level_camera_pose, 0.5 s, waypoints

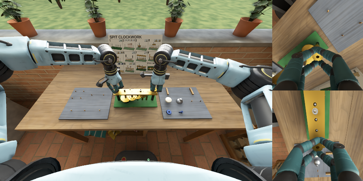R 111 423 336, 0 100 0, 4 0 100, 0, tips 20 0 128, 19 8 132, -19 1 128, -19 -5 131. L -119 422 336, 0 100 0, -78 0 62, 0, tips 20 0 128, 19 -5 132, -19 -2 129, -19 5 131. Base. Head 0 52. Camera 551, 0 79 61, 100 0 0
R528606334500600500504500600000t500500500i500500500m500500500r500500500 L470606334500600500422500562000t500500500i500500500m500500500r500500500 B500500500 E500500

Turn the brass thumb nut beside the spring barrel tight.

R528606334500600500596500528000t498522485i500460468m500469475r500536469 L470606334500600500533500594000t498479485i500538468m500531474r500463469
